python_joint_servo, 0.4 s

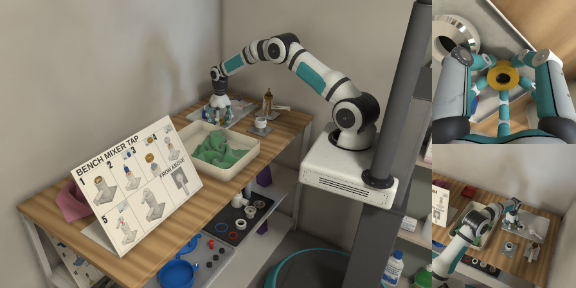R joints 20 61 63 0 56 -92, 706 -232 19, 0 -1 -100, 30 95 -1, 51, tips 0 -34 145, 31 -10 144, 19 27 144, -20 28 145, -34 -11 146. Torso joints 680. Base. Camera -78 1151 871, 43 -73 -53, -87 -50 -1
arm.servo_j([0.343, 1.059, 1.107, -0.007, 0.972, -1.601])
arm.gripper.move(0.051)
arm.move_thumb(0.000, -0.034, 0.145)
arm.move_index(0.031, -0.010, 0.144)
arm.move_middle(0.019, 0.027, 0.144)
arm.move_ring(-0.020, 0.028, 0.145)
arm.move_little(-0.034, -0.011, 0.146)
torso.move(0.680)
base.move(0.000, 0.000, 0.000)

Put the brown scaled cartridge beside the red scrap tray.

arm.servo_j([0.349, 0.977, 1.130, -0.007, 1.031, -1.603])
arm.gripper.move(0.057)
arm.move_thumb(0.000, -0.037, 0.146)
arm.move_index(0.035, -0.011, 0.146)
arm.move_middle(0.022, 0.030, 0.147)
arm.move_ring(-0.021, 0.030, 0.146)
arm.move_little(-0.035, -0.012, 0.146)
